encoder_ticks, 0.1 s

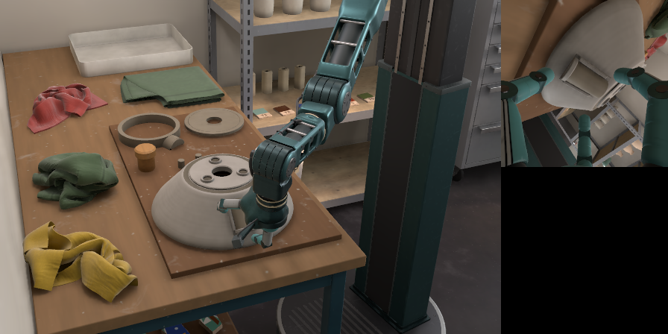R joints -32 47 47 -6 -104 126, 508 154 908, -11 -77 -63, 0 -64 77, 87, tips 0 -53 152, 45 26 153, -45 26 152. Torso joints 696. Base. Camera 1088 1117 1673, -45 -74 -50, -86 52 0
1681,2583,2585,1977,865,3481,87,0,-53,152,45,26,153,-45,26,152,696,0,0,2048

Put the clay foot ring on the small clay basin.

1608,2619,2550,1852,864,3507,119,0,-70,152,61,35,153,-61,35,152,696,0,0,2048
